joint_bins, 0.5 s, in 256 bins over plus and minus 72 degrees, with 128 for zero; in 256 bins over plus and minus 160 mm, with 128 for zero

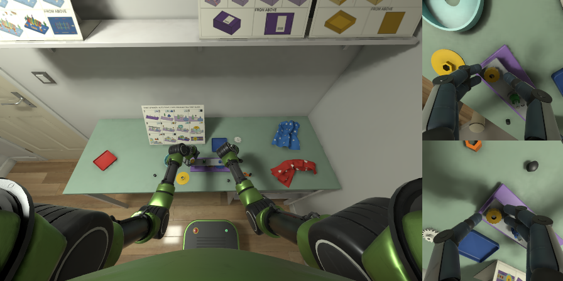R joints -20 8 74 -39 -68 -105, 533 -125 874, 0 0 -100, -71 71 0, 38, tips 0 -27 145, 12 27 147, -12 27 147. L joints -7 5 79 29 -54 131, 533 124 875, 0 0 -100, 71 -70 -1, 38, tips 0 28 145, 12 -27 147, -12 -27 147. Torso joints 804. Base. Head 0 57. Camera 102 0 1796, 54 0 -84, 0 -100 0

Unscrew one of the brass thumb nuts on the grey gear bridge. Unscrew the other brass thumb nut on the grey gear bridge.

132 150 97 148 75 214 77 128 128 128 128 128 128 128 128 128 130 149 100 131 66 37 76 128 128 128 128 128 128 128 128 128 128 128 128 128 128 128
